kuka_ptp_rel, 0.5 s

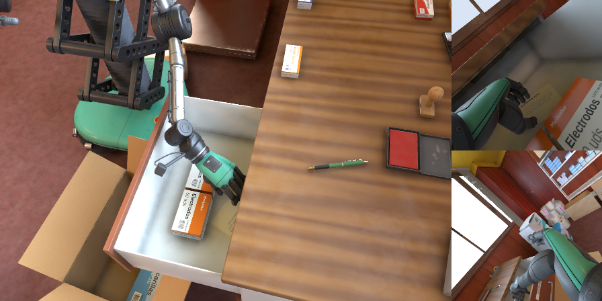R joints 9 19 -25 138 39 -38 70, 421 53 460, 6 100 -5, 100 -5 8, 96, tips 15 -12 123, 21 106 124, 4 106 125, -13 107 122, -28 104 102. L joints 16 18 13 72 -35 -51 71, 503 564 58, 13 29 -95, -39 -86 -32, 42, tips 15 -17 124, 21 -75 125, 4 -72 125, -13 -72 121, -28 -75 110. Torso joints 186. Camera 889 709 975, -49 -17 -85, -24 97 -6

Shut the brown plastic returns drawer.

R: PTP_REL {A1 -0.04, A2 0.05, A3 -0.03, A4 -0.14, A5 0.07, A6 0.14, A7 -0.08}
L: PTP_REL {A1 -6.98, A2 -2.59, A3 -1.44, A4 22.76, A5 -2.34, A6 -13.34, A7 -4.76}
L: GRIP(45.1)
L: SET_thumb({thumb_x -0.3, thumb_y -1.3, thumb_z -0.1})
L: SET_index({index_x -0.1, index_y 1.0, index_z 0.5})
L: SET_middle({middle_x 0.0, middle_y -1.2, middle_z 0.1})
L: SET_ring({ring_x -0.2, ring_y -2.2, ring_z 0.1})
